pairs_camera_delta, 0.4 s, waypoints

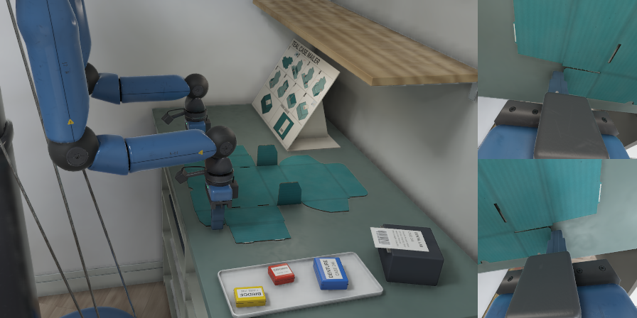R -54 160 1274, -5 89 45, 21 45 -87, 0. L -137 -13 1604, -5 89 45, 22 45 -86, 0. Base. Camera 735, 5 -89 -45

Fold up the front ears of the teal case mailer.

R: position x=+0 y=-14 z=-2 rotation rx=+0.4 ry=+0.0 rz=+0.0 | L: position x=+2 y=-9 z=-9 rotation rx=-0.4 ry=+0.1 rz=-0.1 grip=+1 | base forward=-1 left=+0 turn_left=+0.0
